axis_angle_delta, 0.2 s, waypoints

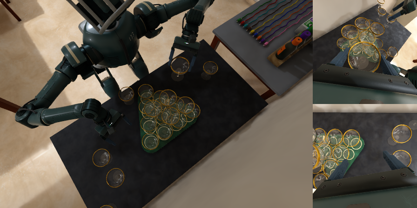R 457 -245 230, 47 14 -87, 28 -96 0, 104. L 385 150 328, 39 -59 -71, -83 -55 1, 87. Base. Camera 665 -207 1044, -26 21 -94, 61 79 1

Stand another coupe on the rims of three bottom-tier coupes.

right position: 0.2 -5.1 -2.2; rotation: -0.04 0.17 -0.98 9.2
left position: 2.3 -4.0 2.7; rotation: -0.13 -0.17 0.98 1.0; gripper: 8.2
base: 0.0 0.0 0.0
